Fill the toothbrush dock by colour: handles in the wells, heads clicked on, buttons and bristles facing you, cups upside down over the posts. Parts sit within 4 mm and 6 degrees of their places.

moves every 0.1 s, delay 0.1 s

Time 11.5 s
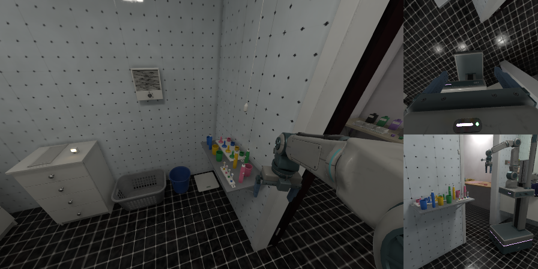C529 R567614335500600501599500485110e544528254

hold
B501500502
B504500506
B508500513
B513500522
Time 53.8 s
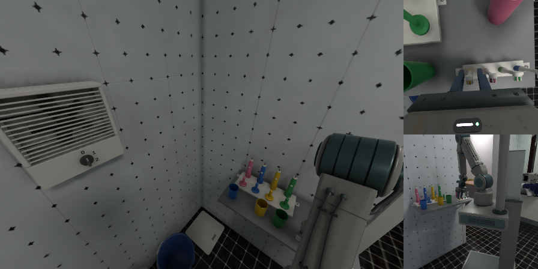C529 R622677327521594526578500438030e572543301

R500505500
R500502499500500500500
hold
R500499500
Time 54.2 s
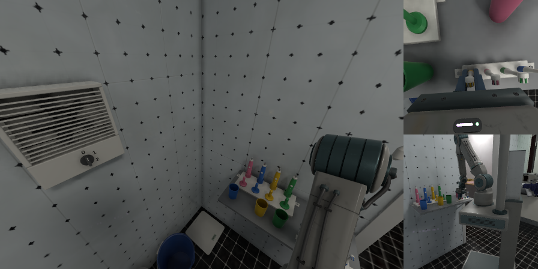C529 R622680327521594527578500438014e572545304

R499490500
R500478500
R500468503
R499465510
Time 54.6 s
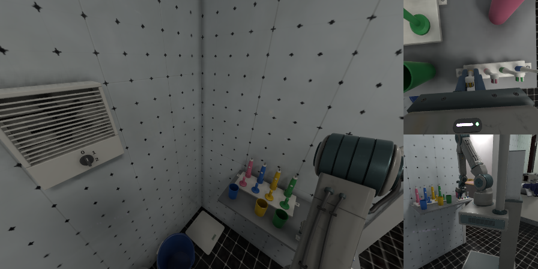C529 R622676327521594527578500438014e571542299

R497467528
R494469545
R492470556
R492470559
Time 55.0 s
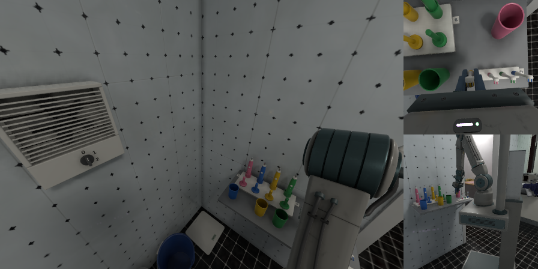C529 R621662337521594527579500438014e559538297

R492469559e467510524
R492469560
R492469560
R493469560
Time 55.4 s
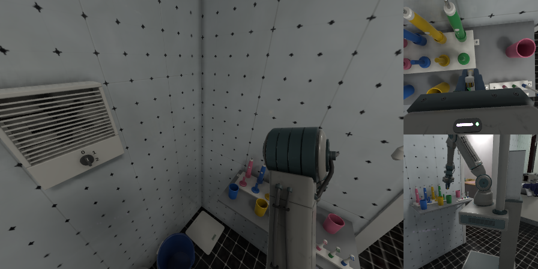C529 R617649361521594526579500438014e546542307

R493470559
R492472558
R496478551e495520525
R501486544
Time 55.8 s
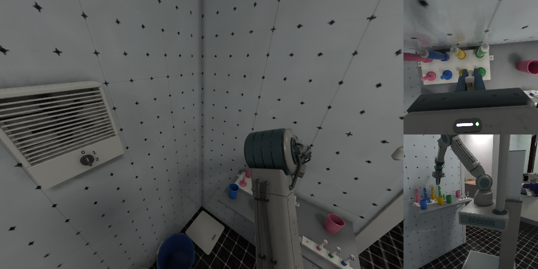C529 R614637385521594526578500438014e540548316

R505496532
R507502521
R505503509
R502501503
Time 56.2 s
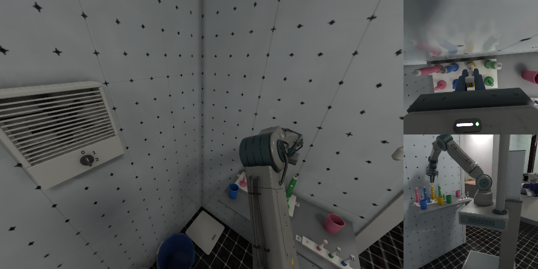C529 R615634399521594527578500438014e541555324

hold
hold
R501503501
R502506502
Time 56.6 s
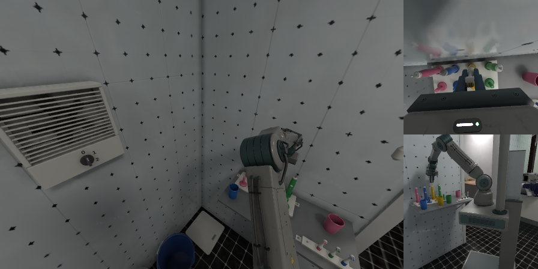C529 R616634400521594527578500438014e542556325

R502509502
R500510501
R500511500
R500512499
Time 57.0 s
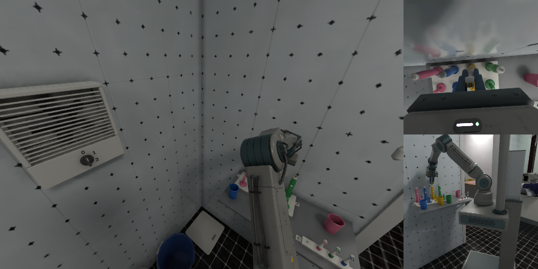C529 R616638401521594527579500438014e543557326

R500513499
R500514500
R500515499499500500500
R500518500
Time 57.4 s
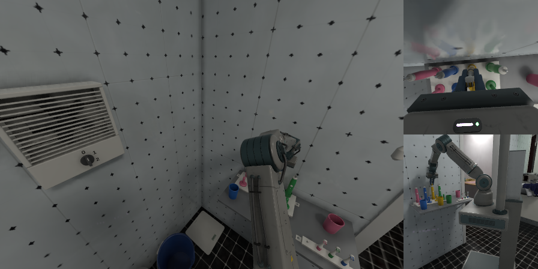C529 R616641401521594528579501438014e543558327

R500515500
R500514500
R500506500
R500498500
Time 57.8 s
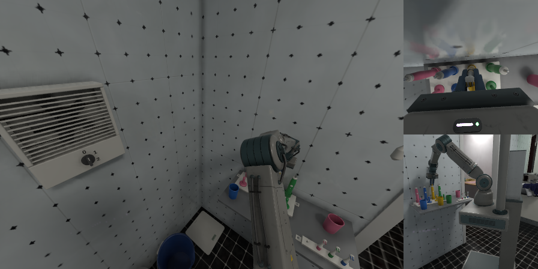C529 R616642401522593528579500438014e543558328

R500496499
hold
R501497499
hold
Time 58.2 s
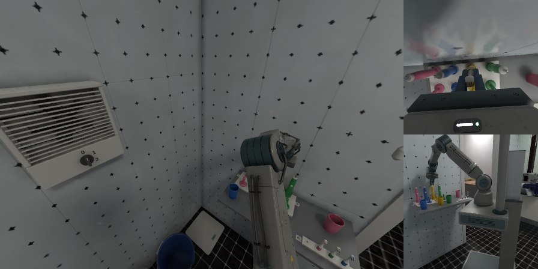C529 R616641400521594527579500438014e543558327

hold
hold
R500502500
R500504500
hold
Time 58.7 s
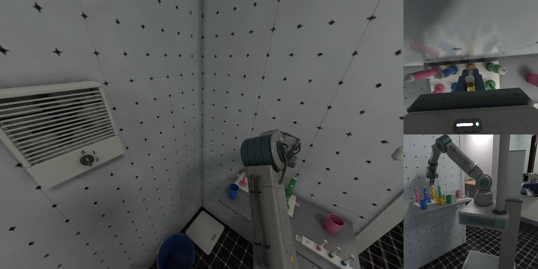C529 R616641400521594527579500438014e543558327

R500502500500500500516
hold
hold
hold
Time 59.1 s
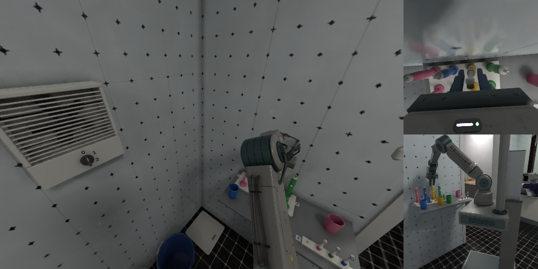C529 R616642401521594527579500438030e543558327

R499498499
R497487496
R494474491e490488488
R489466480
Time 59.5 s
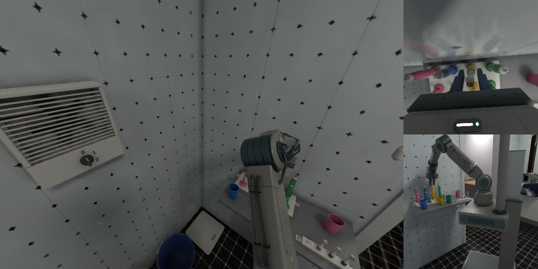C529 R616640400521594526579500438030e543557326

R485470468
R486490454
R490512443
R496525438
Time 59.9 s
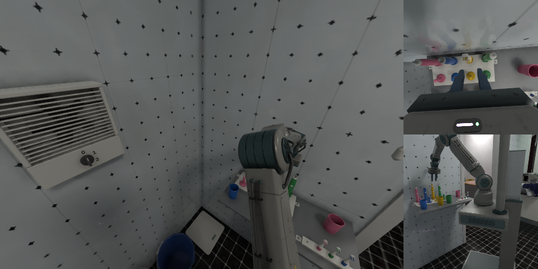C529 R611630388521594527579500438030e537547315

R502527437e506480468
R508527437e512484472
R512527438e518486474
R516526438e524488476
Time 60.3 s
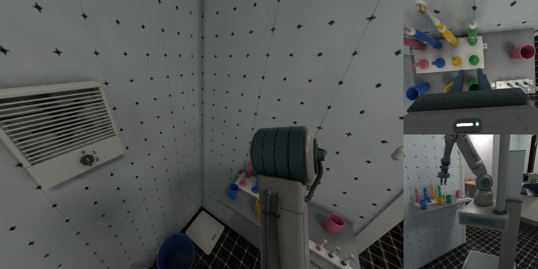C529 R611640363521594527579500438030e540538301

R519526439e527491479
R519527440e529494482
R519526441e531497484
R518524445e530498486
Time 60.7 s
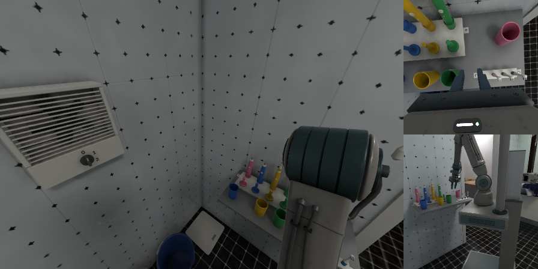C529 R618651338521594527578500438030e550534292

R516521451e528500489
R512516464500500500500e521502493
R508510477e514502496
R503505490
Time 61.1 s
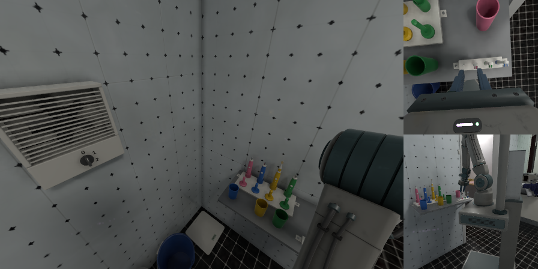C529 R624660318521594527578500438030e561534287

hold
hold
R500500500
R501502500
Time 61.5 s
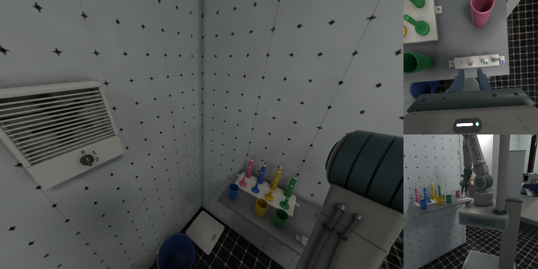C529 R625661315521594527578500438030e563534286

R504511505
R508521510
R511531513
R510535512
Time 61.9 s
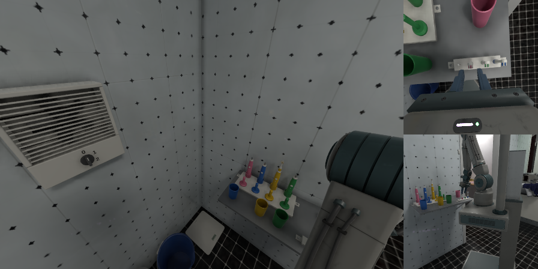C529 R627665317521594527578500438030e567537290

R506530507
R502521503
R500513501
R500509500500500500477
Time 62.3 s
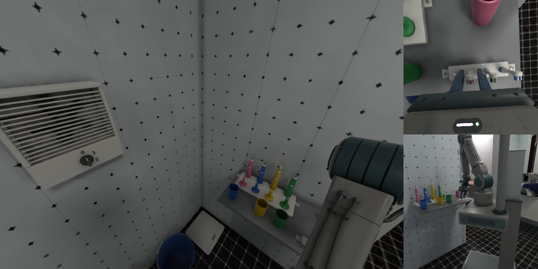C529 R630677320521594527578500438030e577544298

R500505500
hold
hold
R500499500
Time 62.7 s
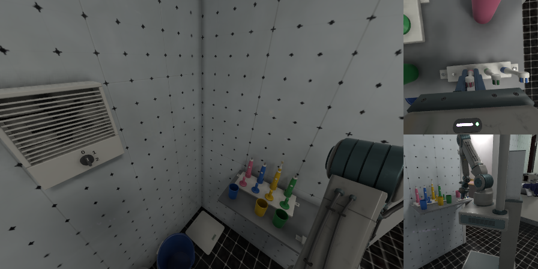C529 R630680320521594527578500438014e579545300

R500489500
R500477501
R498469503
R494468509
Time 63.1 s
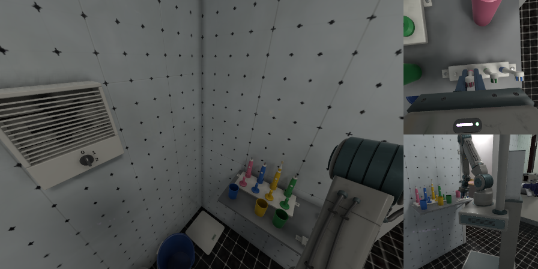C529 R629675321521594527578500438014e576542296

R482472524
R471476539
R465479549
R463480552
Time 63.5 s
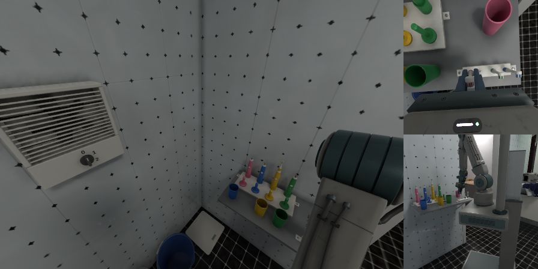C529 R623664329521594527578500438014e563537294

R463481553e454502516
R463480554
R465480555
R467479556
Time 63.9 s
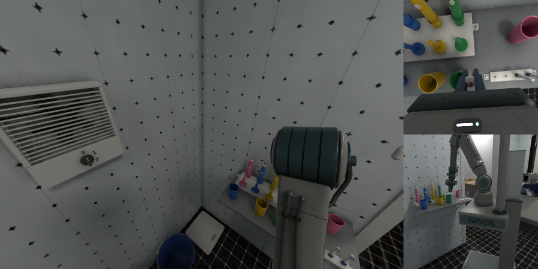C529 R608656351521594527578500438014e545538300

R470480557
R472480558
R475480559e472520524
R477480560
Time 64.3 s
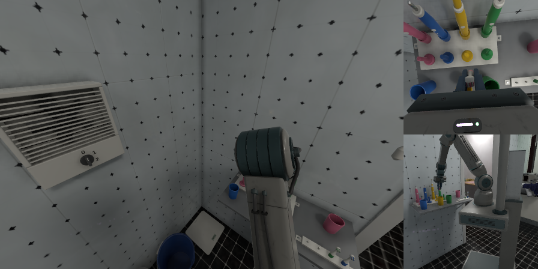C529 R596647374521594526578500438014e531543307

R479480561
R481480561
R483480561
R484482560
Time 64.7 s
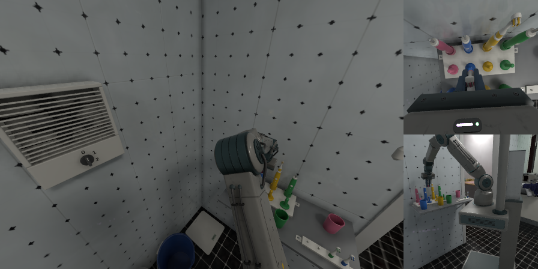C529 R587639398521594526578500438014e523552318

R489487553
R495492544e507528526
R502499532
R505503521
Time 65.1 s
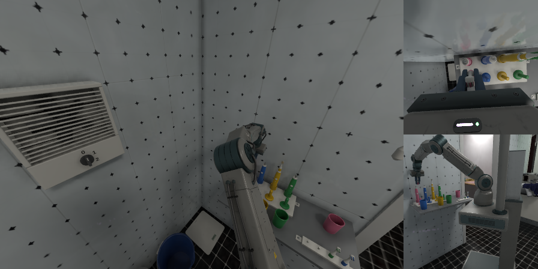C529 R582633420521594526578500438014e525564330

R505503510
R502501503
hold
hold
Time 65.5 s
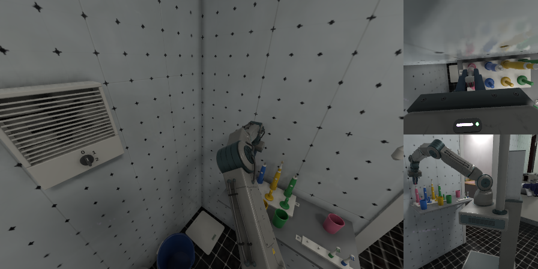C529 R583634426521594527578500438014e527568334

R501503500
R502507500
R502510500
R501510500
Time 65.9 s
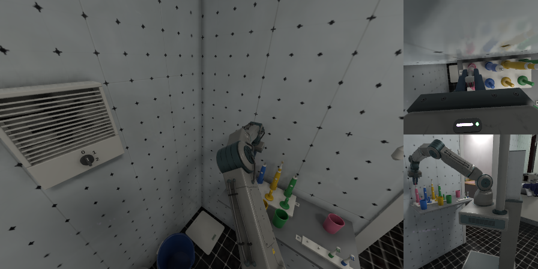C529 R583636426521594527579500438014e527569334

R500511500
R500512500
R500514500
R500517500
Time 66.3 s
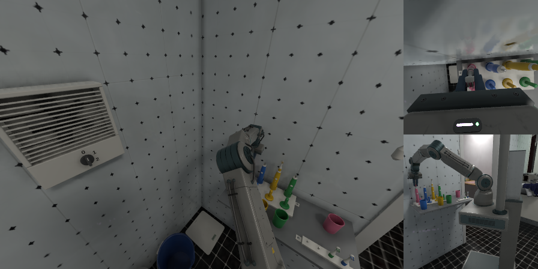C529 R584639426521594527579501438014e527570335

R500516500
R500520500
R500520500
R500517500
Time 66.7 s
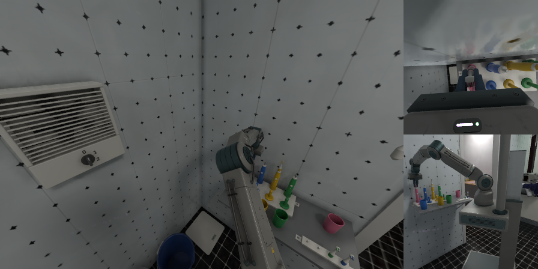C529 R584641426521593529579501438014e527570336

R500506500
R500497500498500501500
R500495500
hold
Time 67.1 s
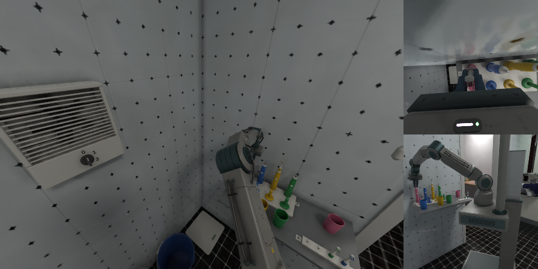C529 R583642426521594528579500438014e527570335

hold
hold
R500501500
R500503499
R500504499
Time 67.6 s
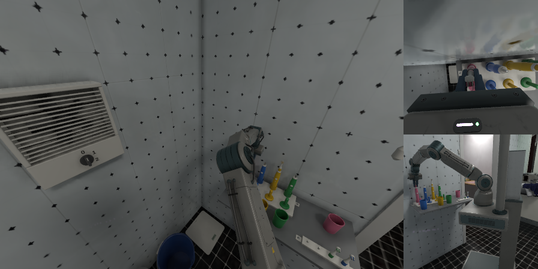C529 R583641426521594527579500438014e527570335

R500502500500500500516
R500501500
hold
hold
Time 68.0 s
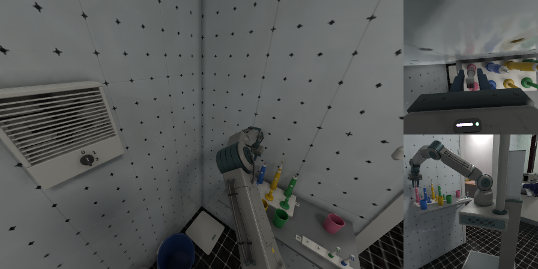C529 R583642426521594527579500438030e527570335

R500498499
R497487496
R494474491
R490465480e487477480
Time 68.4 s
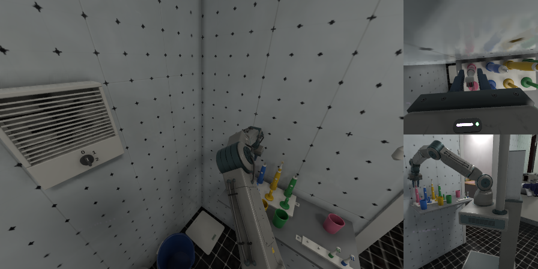C529 R583641425521594527579500438030e527569334

R488467468
R492483454
R501503442
R511516436
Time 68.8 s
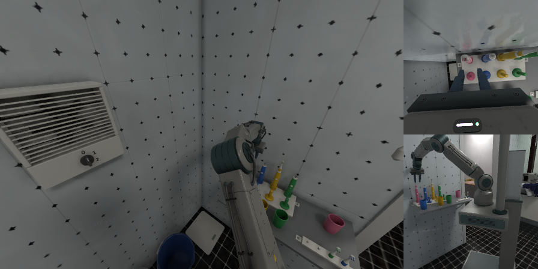C529 R579629413521594528579501438030e522558323

R517519436e503472466
R522519437e509476469
R525518438e515478472
R527518439
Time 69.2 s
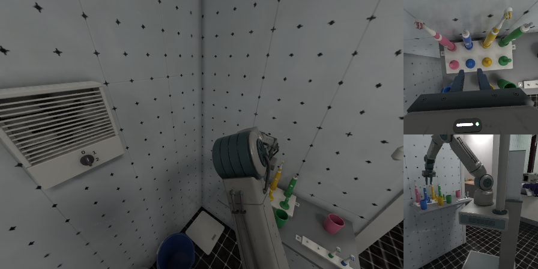C529 R585636388521594528579501438030e522545308

R529518440
R529519440
R530518441
R531518441
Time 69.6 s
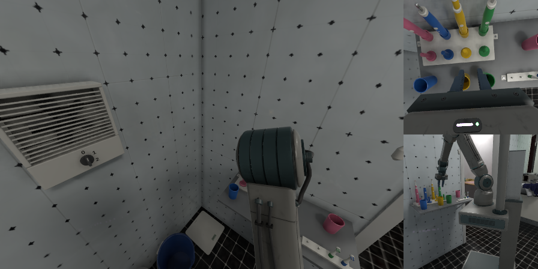C529 R597643363521594528578500438030e532537297

R533518442
R534519444
R536518445e532498491
R538518446
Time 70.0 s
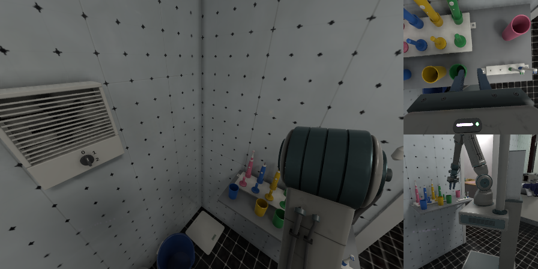C529 R610651339521594527578500438030e546533289

R539518447
R538517452
R534515458
R525510470
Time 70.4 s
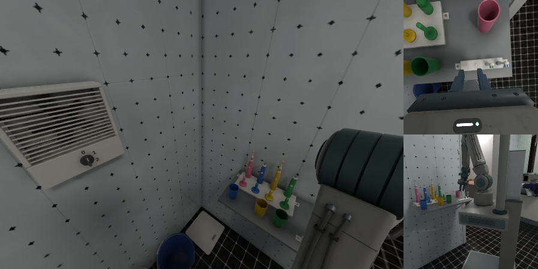C529 R625658318521594527578500438030e560534287

R516506480
R508503491
hold
R501500500
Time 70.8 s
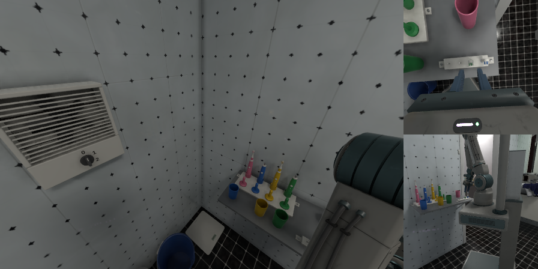C529 R633661309521594527578500438030e568536287

hold
R501501501
R504510505
R507521510
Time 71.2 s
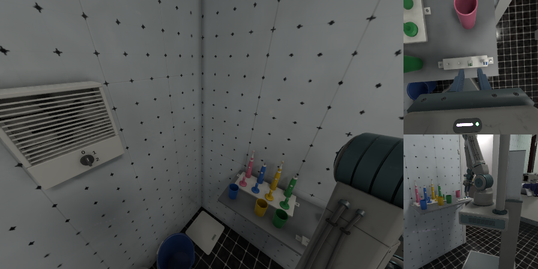C529 R634662309522594527578500438030e568536287

R510532512
R510535512e528522525
R506530508
R502521504
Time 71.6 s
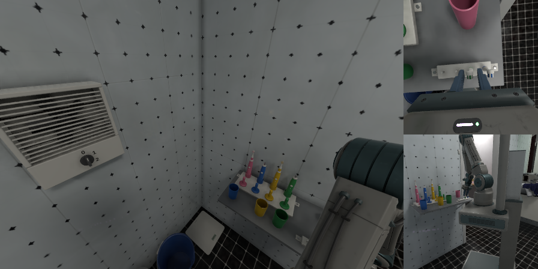C529 R637674314521594527578500438030e578543295

R500513500
R500509499500500500477
R500506500
hold
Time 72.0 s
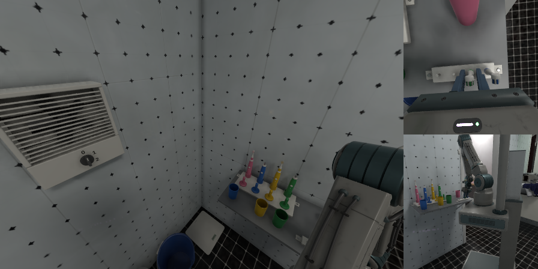C529 R637680314521594527578500438014e583547299

hold
R500499500
R500489500
R500478501
R499468504
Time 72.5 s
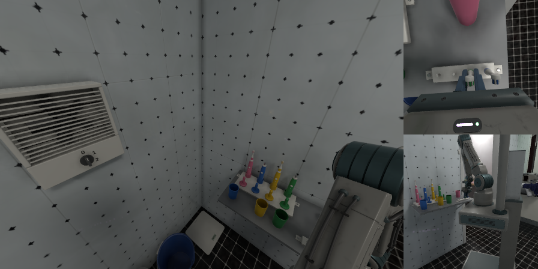C529 R637678314521594527578500438014e582546299

R499466510
R497467527
R495469544
R493469556
